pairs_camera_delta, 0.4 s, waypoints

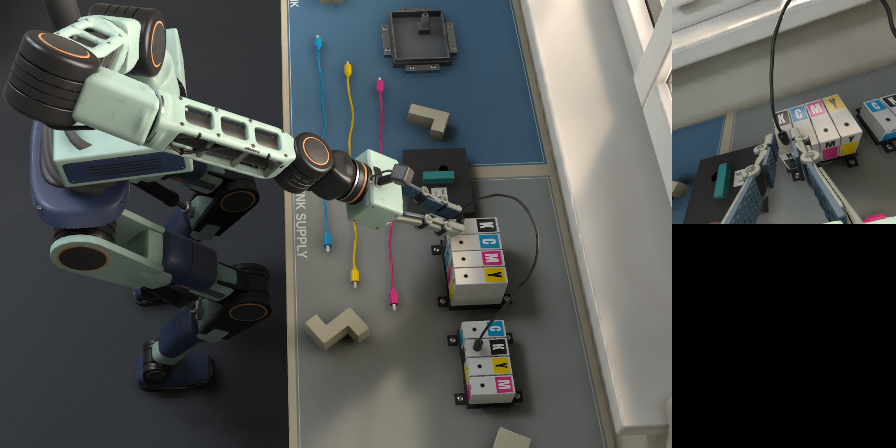R 175 -8 1394, 79 27 54, 5 87 -50, 20. Base. Camera 1275, 0 -54 -84

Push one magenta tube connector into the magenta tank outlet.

position x=-10 y=-3 z=-7 rotation rx=-2.2 ry=-2.2 rz=+1.1 grip=-2 | base forward=+0 left=+0 turn_left=+0.0
